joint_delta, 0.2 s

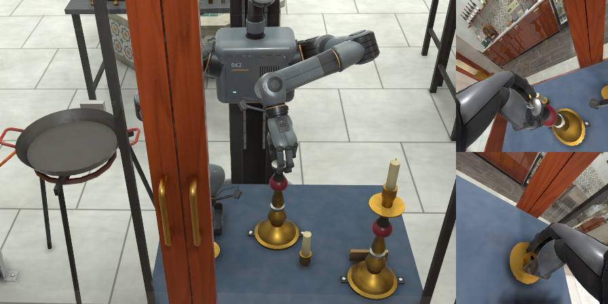R joints 74 47 -73 67 -126 63 -115, 717 -166 33, 0 1 -100, 94 -35 0, 20, tips 16 26 124, 25 62 125, 6 63 125, -14 43 56. L joints 114 52 -94 100 81 -80 93, 637 52 292, 0 0 -100, -94 -35 0, 43, tips 16 -14 124, 26 -72 125, 6 -73 125, -14 -43 57. Torso joints 519. Base. Camera 1890 -47 1314, -79 -3 -61, -1 100 -3

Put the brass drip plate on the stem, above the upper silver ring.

R526521511528519535493485t500511498i500496499m500493497r500500500 L514530493522510502492522t501511500i502485500m500486500r500502506 T501 B500500500
